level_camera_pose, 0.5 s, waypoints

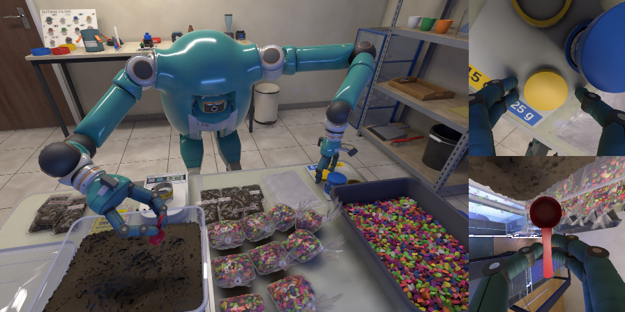R -160 392 330, 82 46 -33, 39 -5 92, 8, tips 0 -13 144, 12 13 147, -12 13 146. L 320 551 697, 0 100 -1, -64 -1 -77, 78, tips 0 48 145, 12 -47 147, -12 -47 146. Base. Camera 576, 0 56 83, 100 1 0
R460598333582546467539495592008t500500500i500500500m500500500 L580638424500600499436499423078t500500500i500500500m500500500 B500500500

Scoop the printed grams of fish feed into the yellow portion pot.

R470605310579553468538499593000t500522488i500482492m500479490
